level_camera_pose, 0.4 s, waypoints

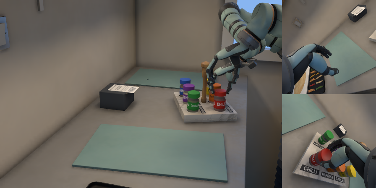R 298 423 1177, 0 100 1, -98 0 20, 38, tips 13 14 104, 21 65 105, 5 65 105. L 235 291 904, -1 100 0, 100 1 -6, 47, tips 13 -10 104, 20 -69 105, 6 -69 106. Base. Camera 530, 0 35 94, 100 1 0
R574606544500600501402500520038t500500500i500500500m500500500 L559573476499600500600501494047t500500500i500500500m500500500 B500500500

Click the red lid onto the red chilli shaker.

R574610544500600501402500520022t504543482i497478494m499480493 L559573476499600500600502494047
